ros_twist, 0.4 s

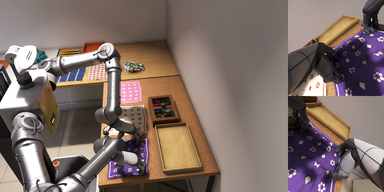R 516 -303 798, -4 0 -100, 100 -3 -4, 71, tips 12 8 134, 25 95 136, 6 94 135, -11 95 132. L 519 -128 797, 0 0 -100, -100 3 0, 73, tips 12 -7 134, 25 -94 136, 6 -98 136, -11 -95 131. Base. Camera 543 -986 1805, 6 78 -63, 99 -11 -4

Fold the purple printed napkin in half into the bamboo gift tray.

right_twist: {linear: {x: 0.000, y: -0.002, z: -0.001}, angular: {x: 0.00, y: -0.04, z: -0.01}}
right_gripper: {position: 0.075}
right_thumb: {thumb_x: 0.000, thumb_y: 0.000, thumb_z: 0.000}
right_index: {index_x: 0.000, index_y: 0.000, index_z: 0.000}
right_middle: {middle_x: 0.000, middle_y: 0.000, middle_z: 0.000}
right_ring: {ring_x: 0.000, ring_y: 0.000, ring_z: 0.000}
left_twist: {linear: {x: 0.000, y: 0.000, z: -0.001}, angular: {x: 0.01, y: 0.00, z: 0.00}}
left_gripper: {position: 0.074}
left_thumb: {thumb_x: 0.000, thumb_y: 0.000, thumb_z: 0.000}
left_index: {index_x: 0.000, index_y: 0.000, index_z: 0.000}
left_middle: {middle_x: 0.001, middle_y: 0.010, middle_z: -0.002}
left_ring: {ring_x: 0.000, ring_y: 0.000, ring_z: 0.000}
cmd_vel: {linear: {x: 0.000, y: 0.000}, angular: {z: 0.000}}
